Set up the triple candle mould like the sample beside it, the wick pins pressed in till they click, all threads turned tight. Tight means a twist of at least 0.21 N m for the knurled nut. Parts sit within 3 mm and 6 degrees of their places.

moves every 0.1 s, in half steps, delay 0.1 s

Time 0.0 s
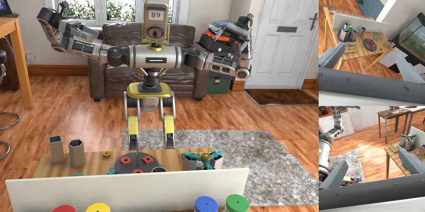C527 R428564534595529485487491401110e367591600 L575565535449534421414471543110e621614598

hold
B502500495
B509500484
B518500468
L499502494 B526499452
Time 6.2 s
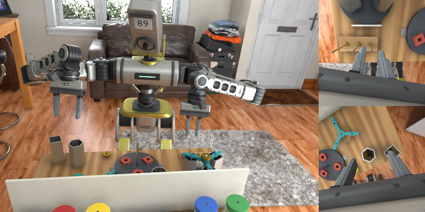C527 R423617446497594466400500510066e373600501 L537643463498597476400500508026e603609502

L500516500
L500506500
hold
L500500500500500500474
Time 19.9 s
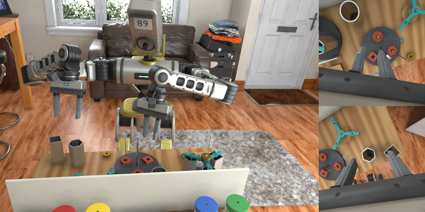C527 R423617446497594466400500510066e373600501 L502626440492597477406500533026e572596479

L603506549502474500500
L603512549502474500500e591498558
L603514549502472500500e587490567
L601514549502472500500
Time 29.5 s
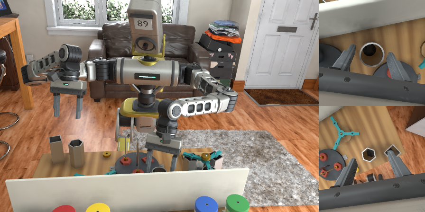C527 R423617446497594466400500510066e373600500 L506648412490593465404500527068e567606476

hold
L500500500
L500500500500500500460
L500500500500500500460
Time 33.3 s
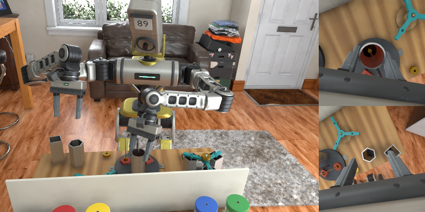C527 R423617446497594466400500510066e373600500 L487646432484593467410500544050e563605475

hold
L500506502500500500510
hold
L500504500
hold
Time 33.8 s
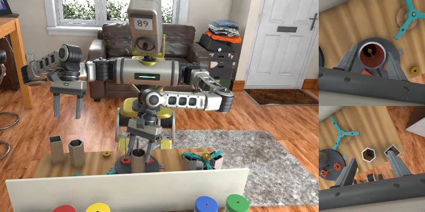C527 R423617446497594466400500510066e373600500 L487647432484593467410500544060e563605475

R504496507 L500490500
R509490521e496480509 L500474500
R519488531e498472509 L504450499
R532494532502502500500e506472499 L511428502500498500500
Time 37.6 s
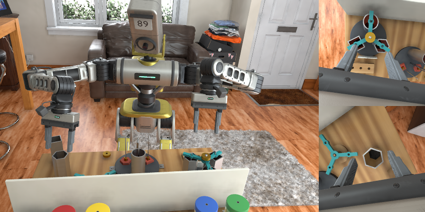C527 R420640427495594468401500516066e376605497 L544617435500594466400499500060e596593495

R500550500
R500544500
R500530500
R500516500
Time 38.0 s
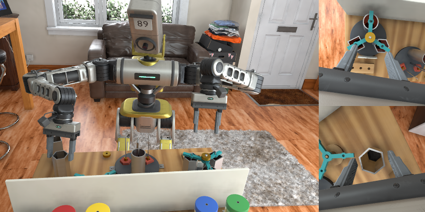C527 R420649427495594467401500516066e375608497 L544617435500594466400499500060e596593495

hold
hold
R500498500500500500460
R500498500500500500460
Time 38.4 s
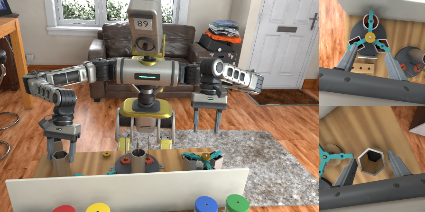C527 R420649427495594467401500516065e375608498 L544617435500594466400499500060e596593495

R500500500500500500460
R500500500500500500490
R500498500500500500490
R500484500500500500490
R502464502
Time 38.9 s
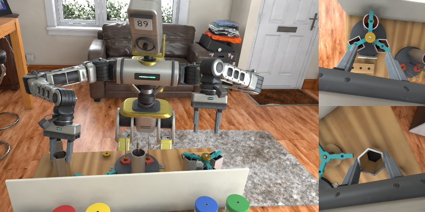C527 R420649427495594468401500516046e375608497 L544617435500594466400499500060e596593495

R511440504500496500500e505474495
R522426507500488500500e510466490
R542420515500478500500
R559424524500472500500
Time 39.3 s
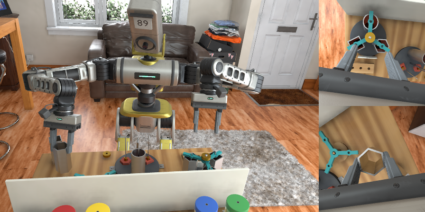C527 R425634429498594467400500507046e377602495 L544617435500594466400500500060e596593495

R568428528500468500500
R570434527500466500500
R574442529500464500500
R576450530500464500500
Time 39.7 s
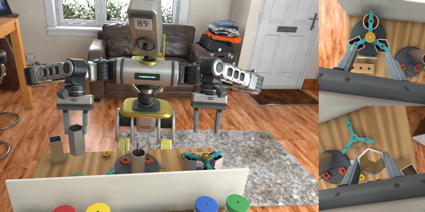C527 R438621434505594467401500486046e382596490 L544617435500594466400499500060e596593495

R579460533500464500500
R584466535500464500500
R586476536500464500500
R586486536500466500500
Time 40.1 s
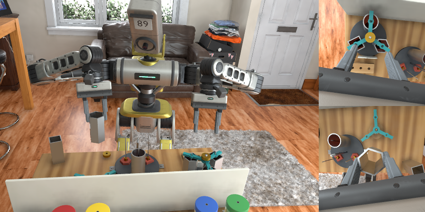C527 R458613442514594470410499457046e391592485 L544617435500594466400499500060e596593495

R581492533500470498500
R572498529500474498500
R552500521500480500500
R534500515500486500500
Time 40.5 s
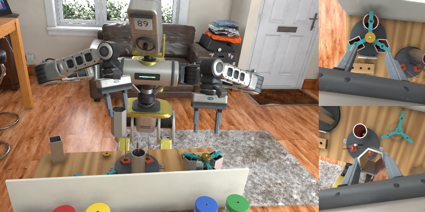C527 R472612448519594473419500441046e399591480 L544617435500594466400499500060e596593495

R518498506
hold
R500500500
hold
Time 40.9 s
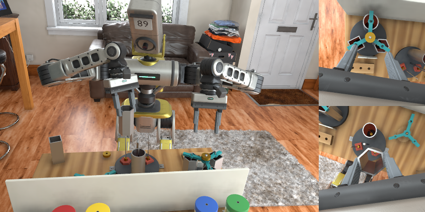C527 R475612449520594474422500438046e400591479 L544617435500594466400499500060e596593495

R498502500
R498516500
R498536500502498500500e488514503
R498558500
R498576500
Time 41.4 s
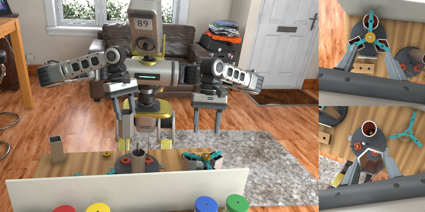C527 R475619449521594475422500437046e398594479 L544617435499594466400499500060e596593495

R500588500
R500588500
R500578502
R500564502
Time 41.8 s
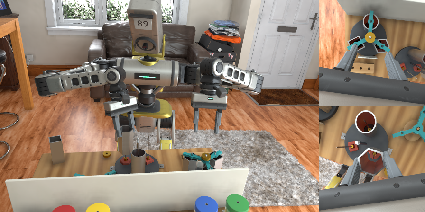C527 R475637449521595475422500437046e396603480 L544617435499594466400499500060e596593495

R500546500
R500532500
R500522500
R500518500
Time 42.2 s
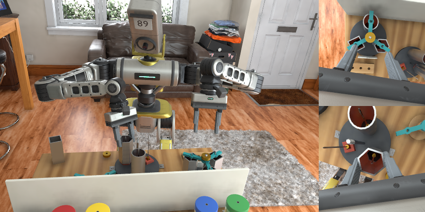C527 R475645449521594475422500437046e395607480 L544617435500594466400499500060e596593495

R498512500
hold
hold
R500504500500500500510
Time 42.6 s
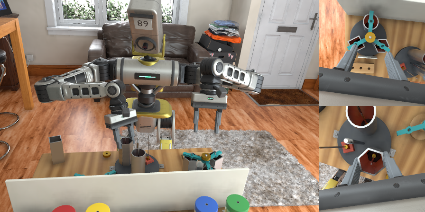C527 R475646449521594474422500437046e394608481 L544617435499594466400499500060e596593495

hold
hold
hold
R500496500
R500480500
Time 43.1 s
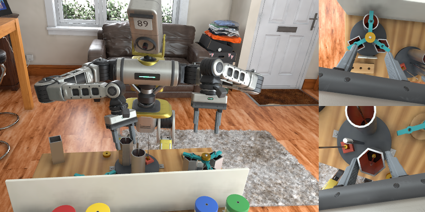C527 R475647449521594474422500437056e394608481 L544617435500594466400499500060e596593495

R498458500500500500505
R485436499500502502500
R469426499
R434446500500506500500
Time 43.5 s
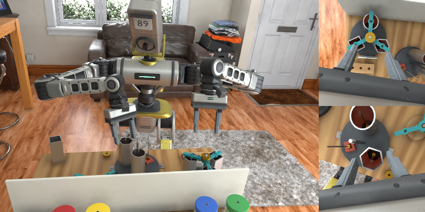C527 R473637449520594474422500438061e393602481 L544617435499594466400499500060e596593495

R402476501500510500500
R385498501500510500500
R385506499500510500500e422508575
R385512499502510500500e430508579
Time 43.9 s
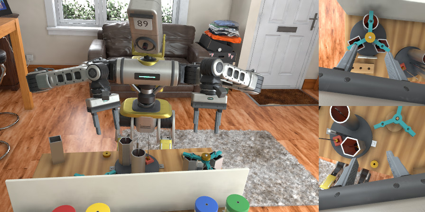C527 R449632449519594472417500444061e377603495 L544617435499594466400499500060e596593495

R385514501502510502500e436508582
R385514501500510502500
R387512501500510502500
R396512501500510502500
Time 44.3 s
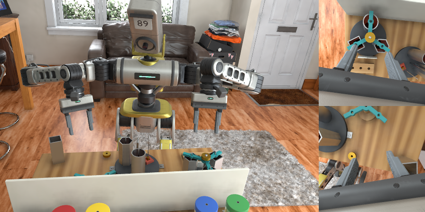C527 R425635450516595472413500450061e366605512 L544617435499594466400499500060e596593495

R408510500500510500500
R430508499500508500500
R452504498
R477502499
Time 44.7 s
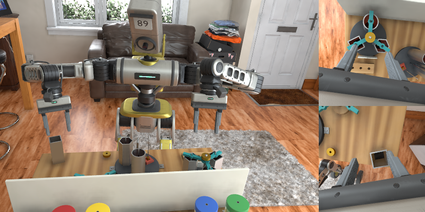C527 R409637450515595471411500455061e362606522 L544617435499594466400499500060e596593495

hold
hold
hold
R500514502
